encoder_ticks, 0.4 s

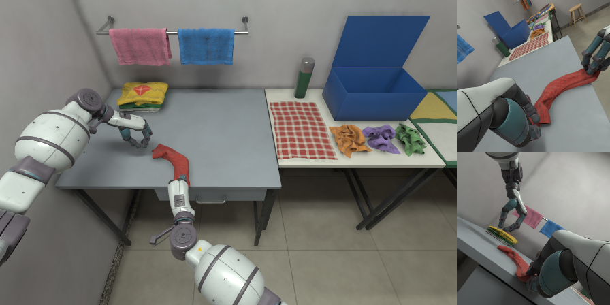R joints 14 4 -54 90 -73 -46 83, 585 186 806, 73 9 -68, 67 10 73, 0, tips 21 45 155, 31 64 155, 6 62 155. L joints 47 38 -28 66 78 -75 -63, 749 366 873, 0 1 -100, -42 91 1, 4, tips 21 -46 153, 30 -70 154, 6 -70 154. Torso joints 564. Base. Head 0 49. Camera 111 0 1542, 66 0 -75, 0 -100 0
2211,2099,1436,3077,1212,1522,2991,0,21,45,155,31,64,155,6,62,155,2586,2479,1724,2795,2939,1190,1327,4,21,-46,153,30,-70,154,6,-70,154,564,0,0,2048,2047,2601

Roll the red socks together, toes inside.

2230,2071,1480,3135,1529,1452,2704,0,23,64,149,29,52,151,7,56,152,2587,2479,1724,2795,2938,1190,1326,4,22,-45,153,30,-71,154,6,-70,154,564,0,0,2048,2048,2601
